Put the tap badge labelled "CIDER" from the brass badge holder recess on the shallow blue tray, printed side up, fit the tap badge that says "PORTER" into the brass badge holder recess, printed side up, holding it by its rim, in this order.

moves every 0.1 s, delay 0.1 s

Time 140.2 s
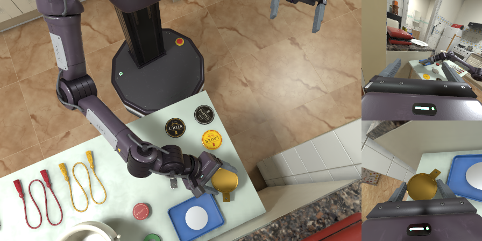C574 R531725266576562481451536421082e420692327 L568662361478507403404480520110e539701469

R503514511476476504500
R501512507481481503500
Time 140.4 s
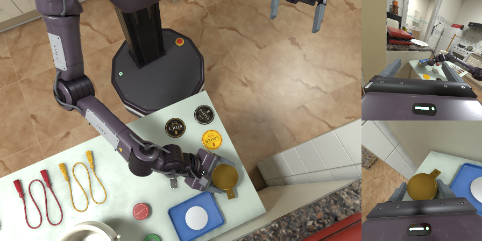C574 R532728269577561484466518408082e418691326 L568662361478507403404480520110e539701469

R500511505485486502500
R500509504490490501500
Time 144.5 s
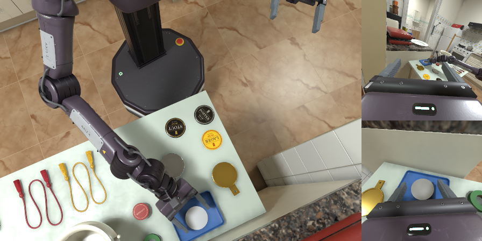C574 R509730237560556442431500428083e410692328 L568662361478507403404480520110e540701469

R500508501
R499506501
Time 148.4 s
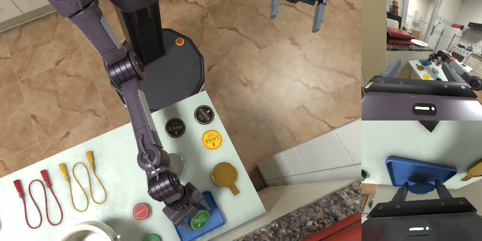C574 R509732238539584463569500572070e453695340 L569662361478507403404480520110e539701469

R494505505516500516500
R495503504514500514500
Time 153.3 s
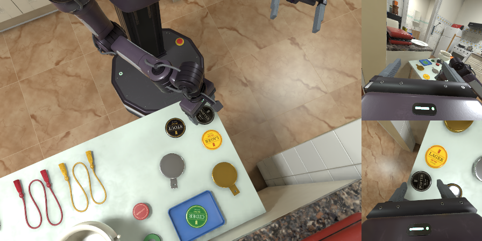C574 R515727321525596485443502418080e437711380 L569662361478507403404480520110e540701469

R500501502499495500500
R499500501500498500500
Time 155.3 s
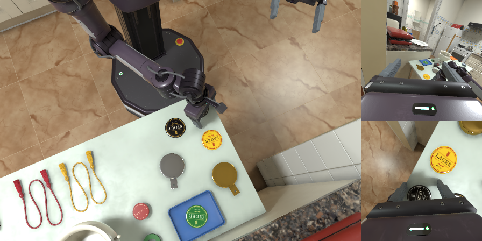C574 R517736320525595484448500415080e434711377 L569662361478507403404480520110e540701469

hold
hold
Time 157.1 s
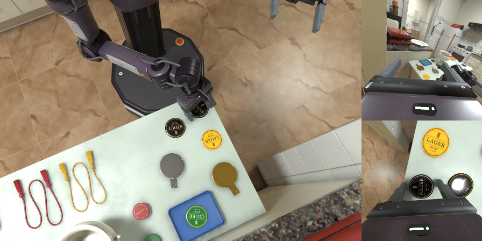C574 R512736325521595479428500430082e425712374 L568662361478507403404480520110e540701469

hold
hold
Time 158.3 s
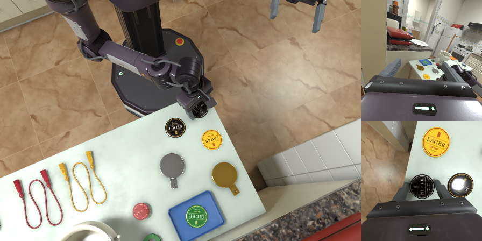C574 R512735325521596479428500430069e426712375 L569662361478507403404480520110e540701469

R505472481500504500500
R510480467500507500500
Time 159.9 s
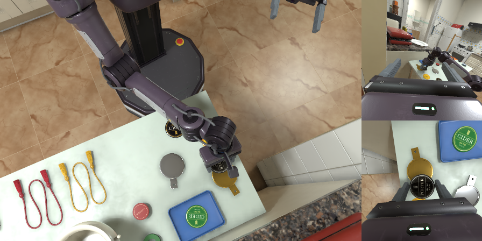C574 R527728278512596473409500459069e451699344 L569662361478507403404480520110e539701469

R499500500
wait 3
R502501496501500500500
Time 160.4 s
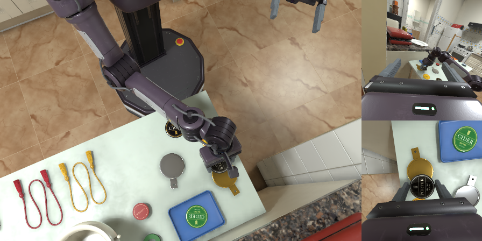C574 R527728278512596473409500459069e451698344 L569662361478507403404480520110e539701469

R505503490502500501500
R508505485503500501500
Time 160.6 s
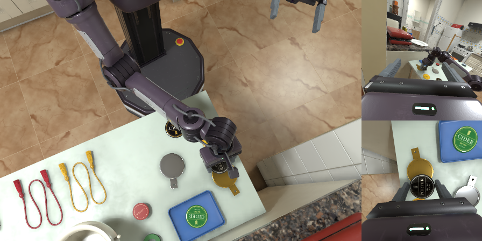C574 R528728277511596475409500459069e453697342 L568662361478507403404480520110e539701469

R509506483504500501500
R506506486503500501500
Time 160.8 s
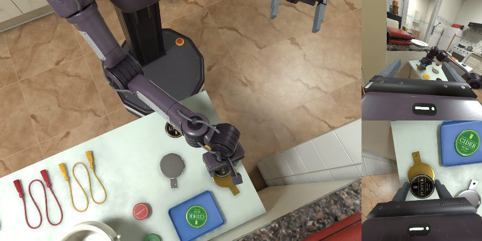C574 R530730273510597477409500459069e456693339 L569662361478507403404480520110e539701469

R503505492502500500500
R501506496501500500500
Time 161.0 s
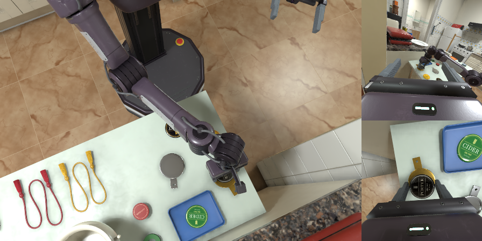C574 R532732270509597480409500459069e458691338 L569662361478507403404480520110e539701469

R500506498
R499504499
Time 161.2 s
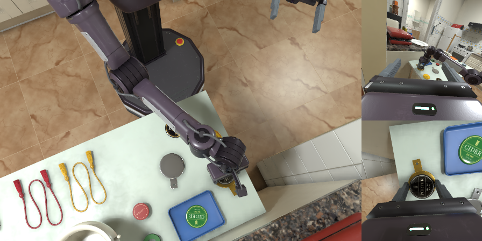C574 R532733269509598480409500459069e458690337 L569662361478507403404480520110e539701469

R500501499
R500500498
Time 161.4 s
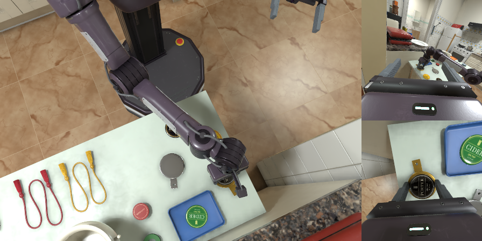C574 R532734269509598480409500459069e458690337 L569662361478507403404480520110e539701469

R500500498
hold
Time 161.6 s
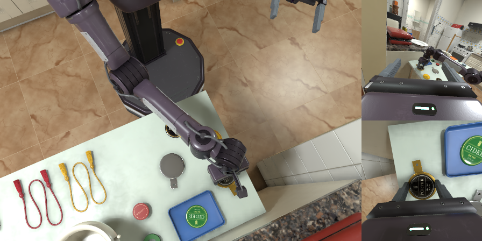C574 R532734269509598480409500459069e458689336 L569662361478507403404480520110e539701469

hold
hold
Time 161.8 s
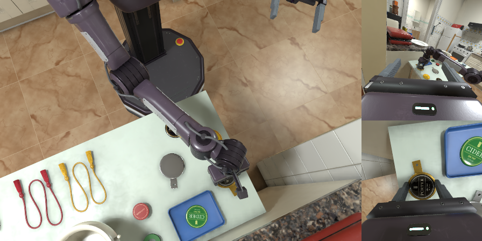C574 R533734268509598480409500459069e458689336 L569662361478507403404480520110e539701469

R499500500500500500510
R499500500500500500507
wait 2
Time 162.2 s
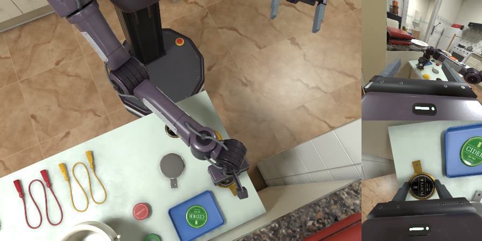C574 R533734268509598480409500459076e459689336 L569662361478507403404480520110e539701469

hold
hold
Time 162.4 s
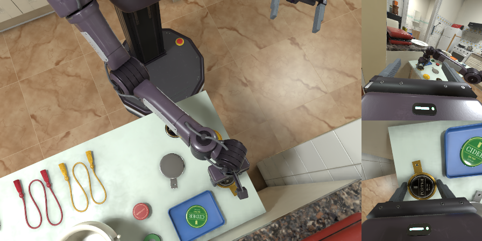C574 R533734268509598480409500459076e459689336 L569662361478507403404480520110e539701469

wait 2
R498494501
R498488501499500499503
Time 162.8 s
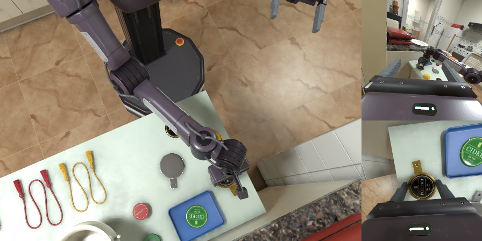C574 R532734268509598480409500459076e459689336 L569662361478507403404480520110e539701469

R497478504495500497500
R495471509491500496507
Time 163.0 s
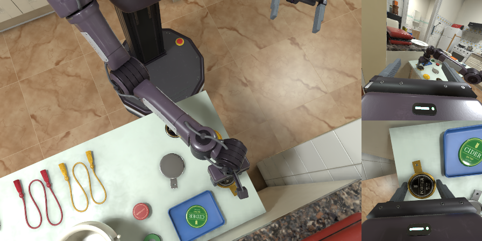C574 R532730268510597479409500459076e457691337 L569662361478507403404480520110e539701469

R492470514485500494500
R490473517480501492511
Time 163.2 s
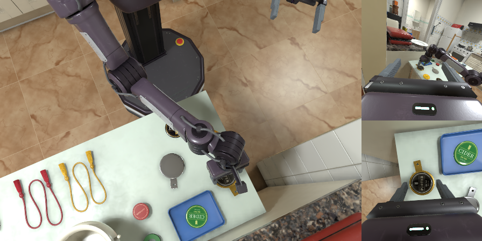C574 R531723271514594470409500459078e452696340 L569662361478507403404480520110e539701469

R490477519480500491500
R491479519482499491500
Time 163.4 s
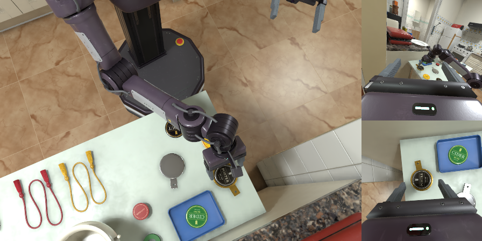C574 R529718275519587455409500459087e441699340 L569662361478507403404480520110e539701469

R493483515485500493500
R495488512489500495503
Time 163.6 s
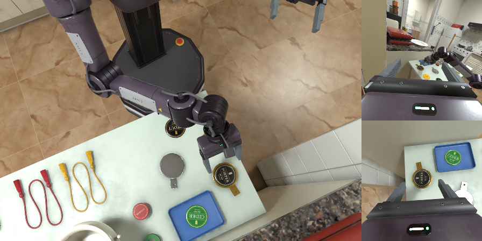C574 R527714279525579445409500459087e432699336 L568662361478507403404480520110e539701469

R496491508492500496500
R497494505495500497500
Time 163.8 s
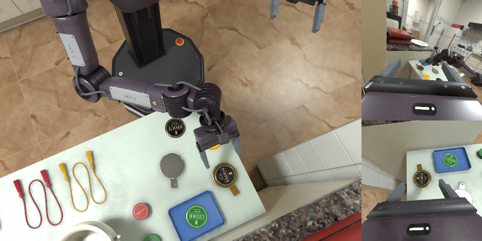C574 R527711281528574439409500459090e426697333 L569662361478507403404480520110e540701469

R497495503497500499500
R498497502498499499500
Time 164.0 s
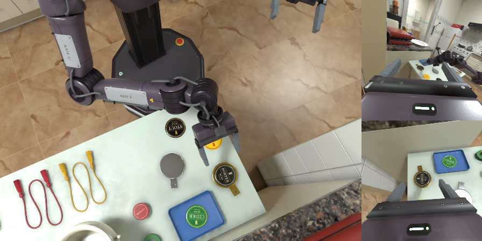C574 R526710282529571436409500459090e425696331 L569662361478507403404480520110e540701469

hold
R498499500500500500500
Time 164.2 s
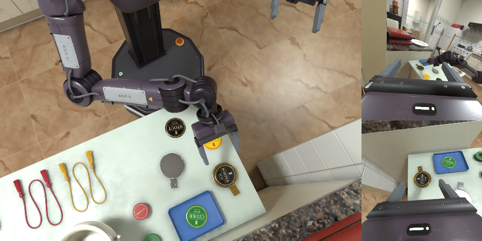C574 R526710282530570436409500458090e424696331 L569662361478507403404480520110e540701469

R499499501
hold
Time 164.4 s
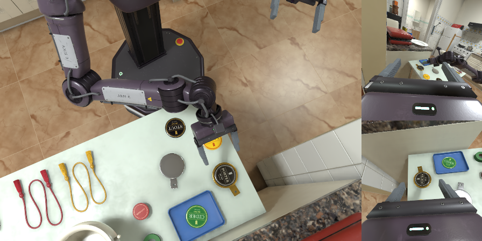C574 R526710282529571436409500459090e424696331 L569662361478507403404480520110e540701469

hold
hold
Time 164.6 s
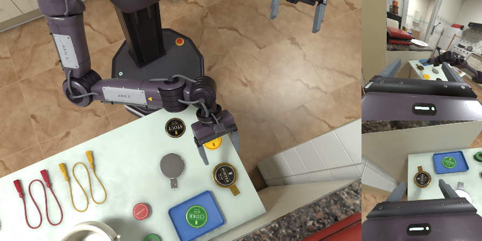C574 R526710283529571436409500459090e424696331 L569662361478507403404480520110e540701469

hold
hold
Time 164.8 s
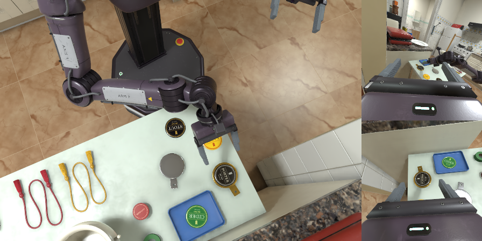C574 R526710283529571436409500459090e424696331 L569662361478507403404480520110e540701469

hold
hold
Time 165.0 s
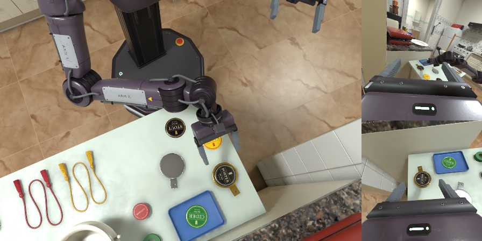C574 R526710283529571436409500459090e424696331 L569662361478507403404480520110e539701469

hold
hold
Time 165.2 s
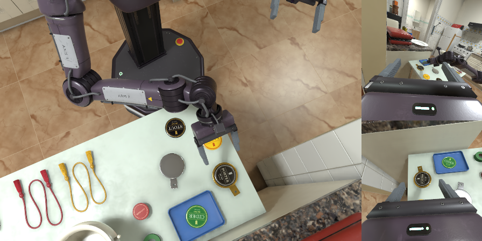C574 R526710283529571436409500459090e424696331 L569662361478507403404480520110e539701469

done
